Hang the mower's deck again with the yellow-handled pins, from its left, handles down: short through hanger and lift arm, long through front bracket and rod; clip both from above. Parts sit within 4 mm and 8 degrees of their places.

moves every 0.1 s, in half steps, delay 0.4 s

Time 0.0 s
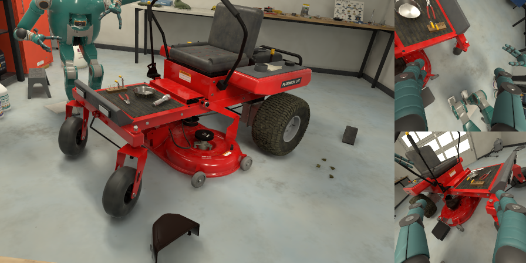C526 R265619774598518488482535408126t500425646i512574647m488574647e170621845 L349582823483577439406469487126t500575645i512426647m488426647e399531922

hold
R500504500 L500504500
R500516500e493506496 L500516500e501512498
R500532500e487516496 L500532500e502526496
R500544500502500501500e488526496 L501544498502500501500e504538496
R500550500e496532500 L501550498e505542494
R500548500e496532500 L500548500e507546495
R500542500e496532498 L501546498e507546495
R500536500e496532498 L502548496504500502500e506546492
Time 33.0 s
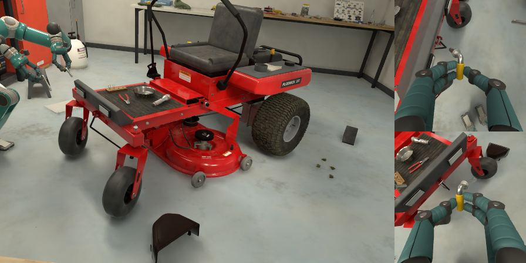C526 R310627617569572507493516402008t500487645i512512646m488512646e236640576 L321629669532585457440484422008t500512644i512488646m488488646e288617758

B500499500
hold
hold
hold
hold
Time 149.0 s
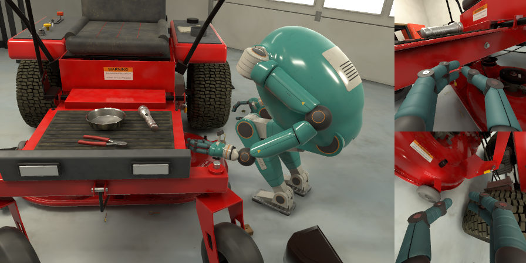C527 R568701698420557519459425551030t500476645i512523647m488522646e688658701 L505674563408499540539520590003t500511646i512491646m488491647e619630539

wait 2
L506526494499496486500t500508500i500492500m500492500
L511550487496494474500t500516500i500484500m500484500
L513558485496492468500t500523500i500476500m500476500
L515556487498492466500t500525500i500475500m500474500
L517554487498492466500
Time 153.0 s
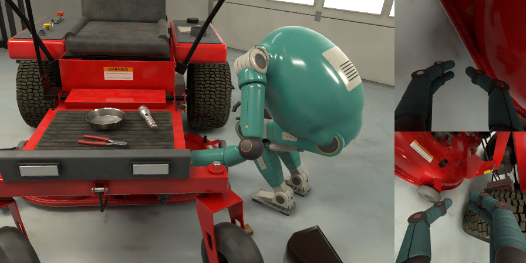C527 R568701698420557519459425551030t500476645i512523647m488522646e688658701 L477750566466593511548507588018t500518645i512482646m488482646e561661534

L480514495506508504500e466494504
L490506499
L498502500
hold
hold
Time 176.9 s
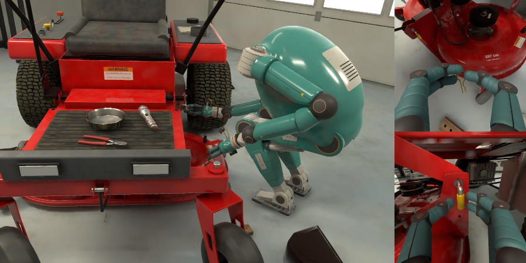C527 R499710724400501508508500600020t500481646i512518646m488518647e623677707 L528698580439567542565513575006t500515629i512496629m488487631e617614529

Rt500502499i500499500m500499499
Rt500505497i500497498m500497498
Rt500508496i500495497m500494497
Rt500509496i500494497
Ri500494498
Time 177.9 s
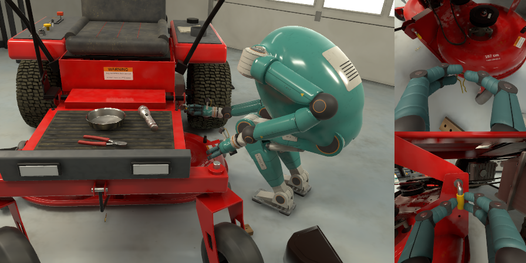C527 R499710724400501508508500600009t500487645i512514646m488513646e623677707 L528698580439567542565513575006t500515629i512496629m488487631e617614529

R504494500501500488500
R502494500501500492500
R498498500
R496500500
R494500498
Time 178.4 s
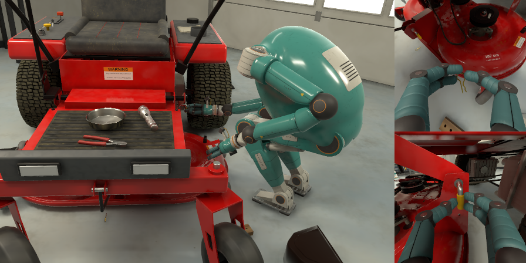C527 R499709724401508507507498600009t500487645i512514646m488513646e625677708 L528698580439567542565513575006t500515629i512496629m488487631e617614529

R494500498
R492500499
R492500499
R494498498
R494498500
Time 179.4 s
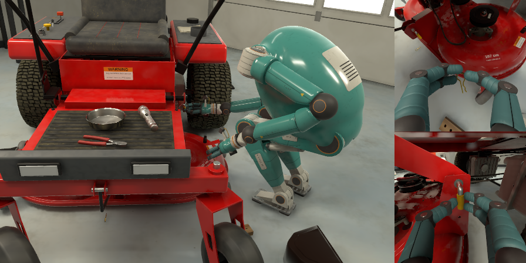C527 R497709724401511507507498600009t500487645i512514646m488513646e624676709 L528698580439567542565513575006t500515629i512496629m488487631e617614529

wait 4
Rt500505498i500495498m500495498
Rt500502499i500498499m500498499
Rt500499500i500501500m500501500
Rt500498500i500502500m500502500
Rt500497500i500503500m500504500
Rt500496500i500504500m500505500
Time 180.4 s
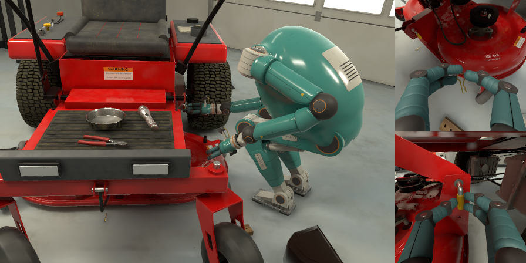C527 R497709724401511507507498600009t500487645i512514646m488513646e624676709 L528698580439567542565513575006t500515629i512496629m488487631e617614529

R500500500t500494500i500505500m500505500
Ri500503500
hold
Rt500498500
R508500499
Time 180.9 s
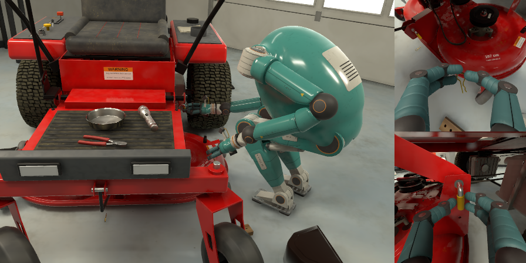C527 R496709723401511507507498600016t500484645i512517646m488517646e623676709 L528698580439567542565513575006t500515629i512496629m488487631e617614529

R542496493504498498500
R579494484512498497500
R595494475522496496500
R592494469528492494500
R580492468529492490500
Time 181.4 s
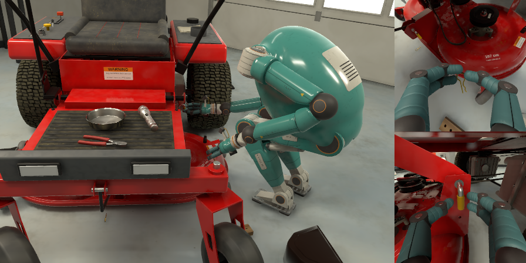C527 R497709723401511507507498600024t500479645i512520646m488520646e624676709 L528698580439567542565513575006t500515629i512496629m488487631e617614529

R566492473529492486500
R559490478529494482500
R559490480529494482500
R559490480529492482500
R561490478529492480500
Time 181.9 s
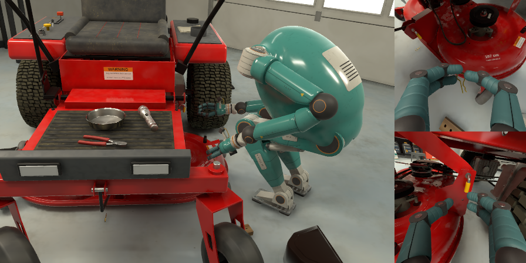C527 R520707716401516505501477597025t500478645i512520646m488520646e648676706 L528698580439567542565513575006t500515629i512496629m488487631e617614528

R561490478529494480500
R559492480529494480500e548476503
R559492480529494480500e546476499
R561490478527496482500e546476495
R560492476529496482500
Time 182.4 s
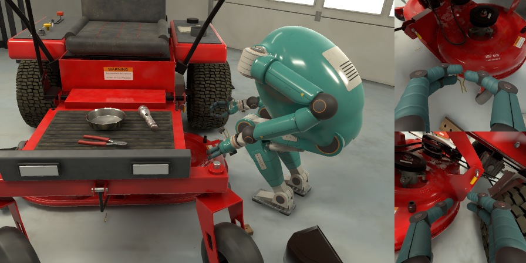C527 R536705710406533505488453587025t500478645i512520646m488520646e665671707 L528698580439567542565513575006t500515629i512496629m488487631e617614529

R558492476529494482500
R558492476529494482500
R558494476527494482500
R547494481523494484500
R535496486517496489500
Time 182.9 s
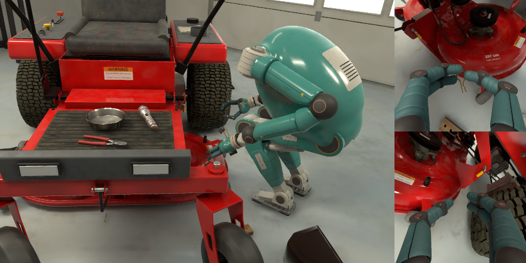C527 R553703704413547511473434571025t500478645i512520646m488520646e678664705 L528698580439567542565513575006t500515629i512496629m488487631e617614529

R517498491510498493500
hold
R500500500
hold
hold
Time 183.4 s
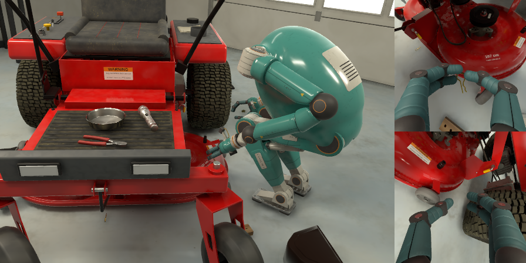C527 R567701698420557519459425552025t500478645i512520646m488520646e687659701 L528698580439567542565513575006t500515629i512496629m488487631e617614529

B500498500
B501494501
B502489502
B503485502
B503481502
B504478503
B505474504
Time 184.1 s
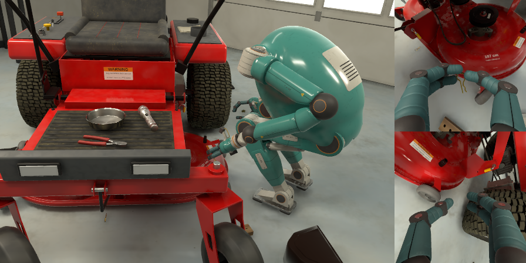C527 R569701699420557519458425551025t500478645i512520646m488520646e688658701 L528698581438567542565513575006t500515629i512496629m488487631e618614529

B505471504
B505469504
B506467505
B506465505
B506463505
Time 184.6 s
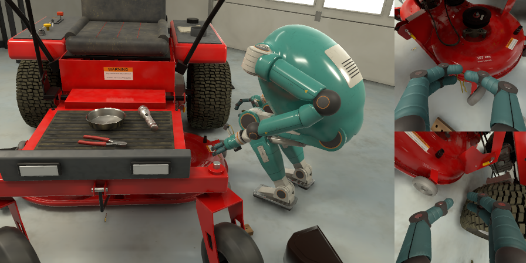C527 R573701708420557518458425551025t500478645i512520646m488520646e692658712 L534698590438567541564513576006t500515629i512496629m488487631e624614539

B507463505
B507463506
B507463506
B506463505
B506464505
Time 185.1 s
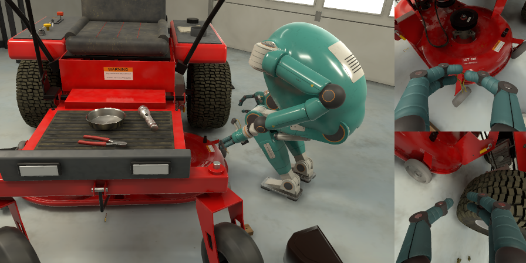C527 R580701724420557517457425550025t500478645i512520646m488520646e699658730 L543698605437567540563513577006t500515629i512496629m488487631e634614556

B506466505
B506469504
B505472504
B504475504
B504478503
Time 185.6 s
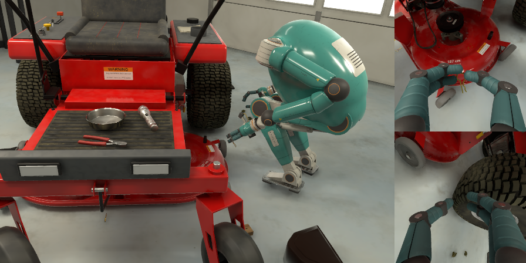C527 R588701741419557515456425549025t500478645i512520646m488520646e707658749 L553698621436567538561513578006t500515629i512496629m488487631e645614574

B503482502
B502486502
B502490502
B501494501
hold
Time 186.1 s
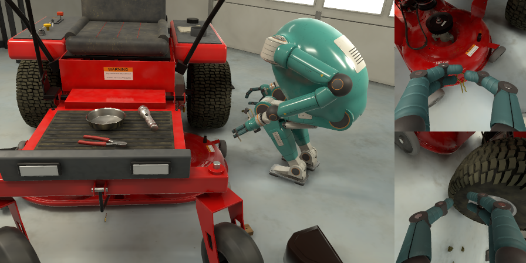C527 R593701754419557514455425549025t500478645i512520646m488520646e712658764 L560698634436567537560513579006t500515629i512496629m488487631e653614588

hold
hold
hold
L458512514508504488500
L416524530514508474500
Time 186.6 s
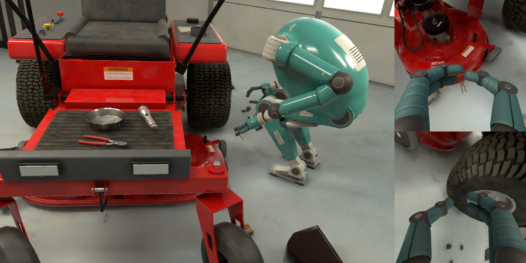C527 R595701758419557513455425548025t500478645i512520646m488520646e713658769 L562698638436567537559513579006t500515629i512496629m488487631e655614592

L400522542510508470500
L404516548504504474500
L406510556498498478500e392620512
L412506564492494482500
L424496574484490490500
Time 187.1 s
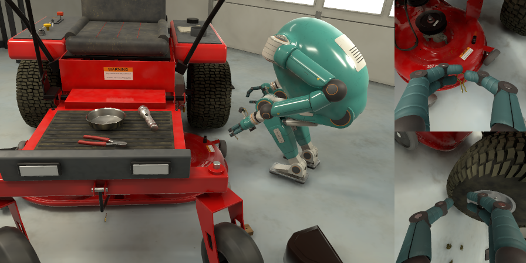C527 R595701758419557513455425548025t500478645i512520646m488520646e713658769 L554701641444570543563503578006t500515629i512496629m488487631e646624587

L432488582480484496500
L440480588482482502500
L448474592484482506500
L454470594488482510500
L456468594492484516500e438546602
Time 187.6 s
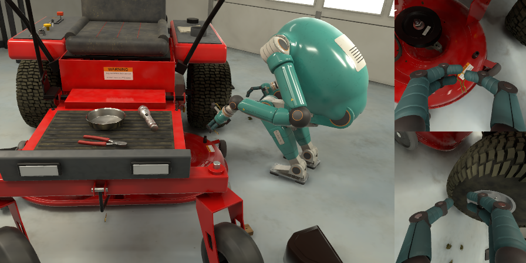C527 R595701758419557513455425548025t500478645i512520646m488520646e713658769 L530703657457581539561494579006t500515629i512496629m488487631e617657593

L458466592496486520500e452532594
L460466590500486524500e464524592
L462464592502486528500e474516588
L462462592502486530500e476510584
L458462590502486532500e476504582
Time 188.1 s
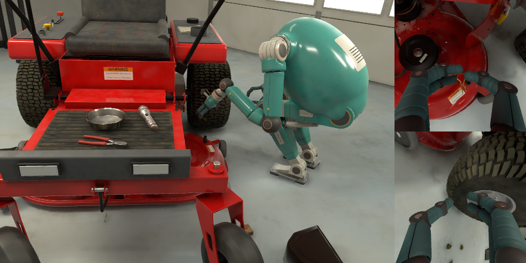C527 R595701758419557513455425548025t500478645i512520646m488520646e713658769 L515696682445581521546509588006t500515629i512496629m488487631e596677622

L454464590502484534500e474500580
L446470584500484534500e468494580
L436476574496482532500e458490578
L430488554494480526500e452484568
L430498530494482518500e452482554
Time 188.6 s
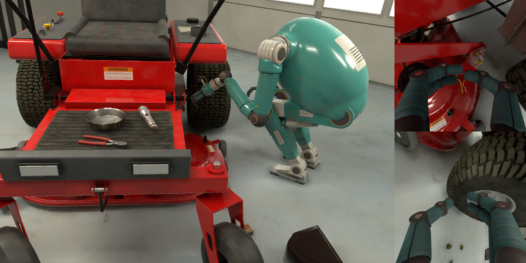C527 R595701758419557513455425548025t500478645i512520646m488520646e713658769 L503686707424564512530518594006t500515629i512496629m488487631e588681646

L440504510494484510500e460484536
L456508498496488502500
L470510492496494500500
L480508492498496500500
L490504496
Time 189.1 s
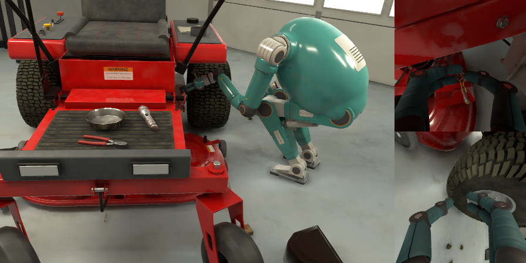C527 R595701758419557513455425548025t500478645i512520646m488520646e713658769 L485680724410543496508526596006t500515629i512496629m488487631e576677666

hold
hold
L500500500
hold
hold
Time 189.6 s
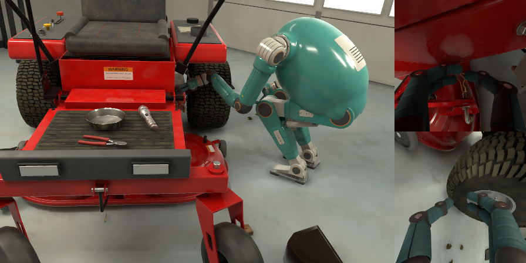C527 R595701758419557513455425548025t500478645i512520646m488520646e713658769 L477682723410541488500529596006t500515629i512496629m488487631e571675670

hold
L504502502496500506500
L506502504494502514500
L508502504492502516500
L508502502492502516500
L508506504492504516500
L506508504492504516500
L504508504494502514500
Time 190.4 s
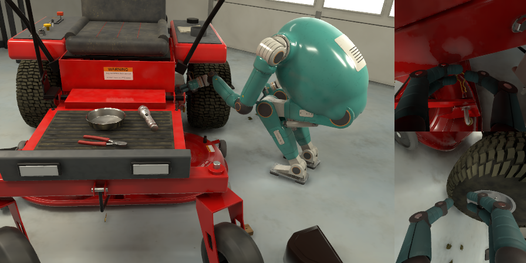C527 R595701758419557513455425548025t500478645i512520646m488520646e713658769 L478682723407535488499532595006t500515629i512496629m488487631e572676669

L504508502496500508500
L502504500498500504500
hold
L500500500
hold
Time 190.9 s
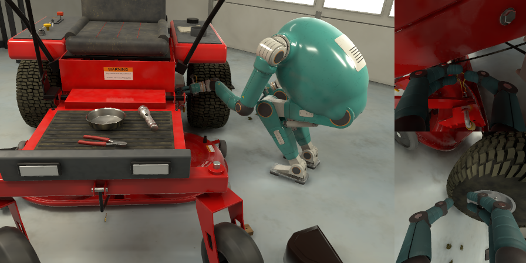C527 R595701758419557513455425548025t500478645i512520646m488520646e713658769 L480684724403521488497538593006t500515629i512496629m488487631e573677666

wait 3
L500502500500502500500
L502506500
L502510500500502502500
L502510500498502504500
L500508500
L500506500
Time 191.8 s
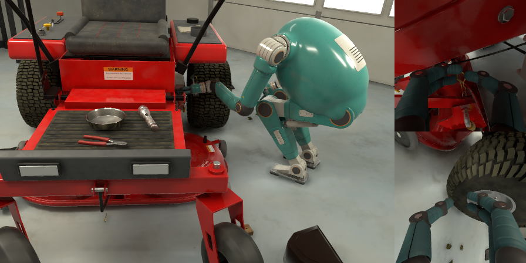C527 R595701758419557513455425548025t500478645i512520646m488520646e713658769 L480684724403520489497538592006t500515629i512496629m488487631e573677665

L500506500
L500508502498500500500
L498508502496500500500
L500506502496502500500
L500506500496502500500
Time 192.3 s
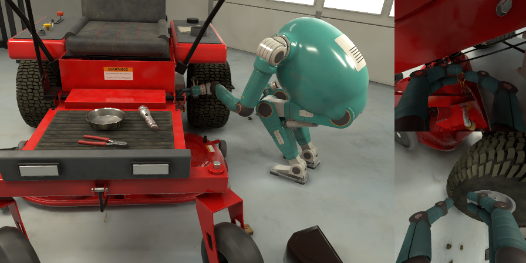C527 R595701758419557513455425548025t500478645i512520646m488520646e713658769 L480686724402518489497539592006t500515629i512496629m488487631e573677665

L500508500496500498500
L500508500496500500500
L502506500498500500500
hold
hold
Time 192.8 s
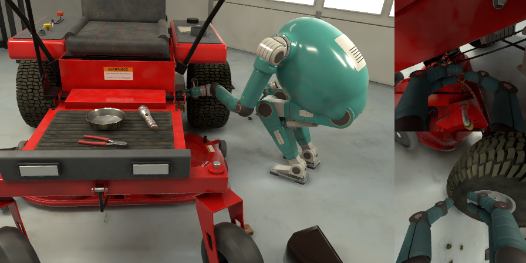C527 R595701758419557513455425548025t500478645i512520646m488520646e713658769 L480688725402517490498542591006t500515629i512496629m488487631e573677665

hold
L500502498
L502504498502500504500
L502504498504500506500
L502504498504500504500
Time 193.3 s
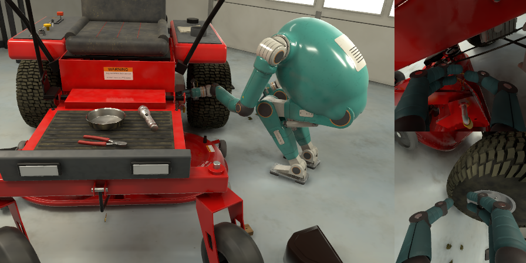C527 R595701758419557513455425548025t500478645i512520646m488520646e713658769 L481689725402518489498543590006t500515629i512496629m488487631e573677665

L502504498504500504500
L502504498
L500500500500500498500
hold
L500500500500500500500
